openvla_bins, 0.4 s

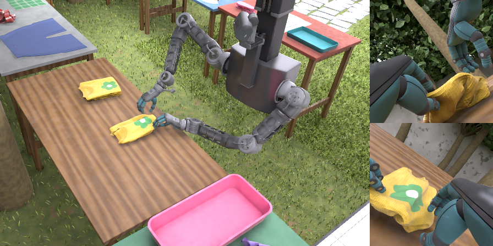R -222 -72 2070, -24 84 50, -79 13 -60, 43, tips 15 18 124, 21 75 125, 4 76 125, -12 76 122. L -165 6 2001, -91 35 22, 41 69 60, 2, tips 14 -35 125, 22 -52 126, 2 -51 127, -13 -47 122. Base. Camera 1335, 6 -77 -63

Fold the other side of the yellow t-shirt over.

126 128 125 141 137 116 113 128 128 128 128 128 128 128 128 128 128 128 128 128 128 128 128 128 128 0 128 128 128 128 128 128 128 128 128 128 128 128 128 128 128
